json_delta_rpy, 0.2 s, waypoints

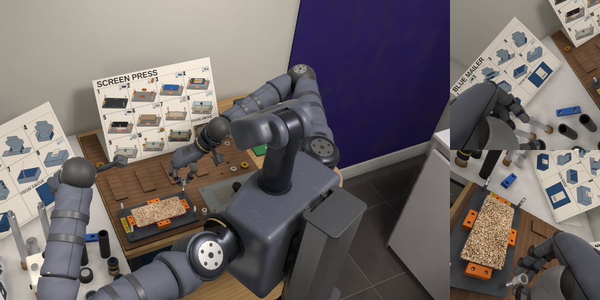R 423 -76 95, 1 0 -100, 60 80 0, 7, tips 14 35 124, 24 57 126, 6 57 125, -10 42 56, -22 42 51. L 400 310 321, 0 0 -100, -97 25 0, 14, tips 15 -27 124, 15 -67 125, 6 -43 74, -10 -40 66, -21 -39 60. Base. Camera -383 739 1311, 46 -57 -68, -73 -67 7

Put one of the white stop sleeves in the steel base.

{"right": {"position": {"x": 0.8, "y": 0.0, "z": -2.1}, "rotation": {"roll": 0.5, "pitch": 1.2, "yaw": 0.0}, "grip": 0.00, "thumb": {"thumb_x": 1.6, "thumb_y": 9.3, "thumb_z": -2.8}, "index": {"index_x": -1.5, "index_y": -6.8, "index_z": -2.4}, "middle": {"middle_x": 0.4, "middle_y": -3.1, "middle_z": -1.4}, "ring": {"ring_x": -0.1, "ring_y": 0.2, "ring_z": -0.2}, "little": {"little_x": 0.4, "little_y": 0.0, "little_z": -0.1}}, "left": {"position": {"x": 0.1, "y": 0.3, "z": -0.1}, "thumb": {"thumb_x": 0.2, "thumb_y": 0.1, "thumb_z": 0.0}, "index": {"index_x": -0.2, "index_y": 0.3, "index_z": -0.1}, "middle": {"middle_x": -0.2, "middle_y": 0.0, "middle_z": -0.5}, "little": {"little_x": 0.8, "little_y": -0.2, "little_z": -0.4}}}
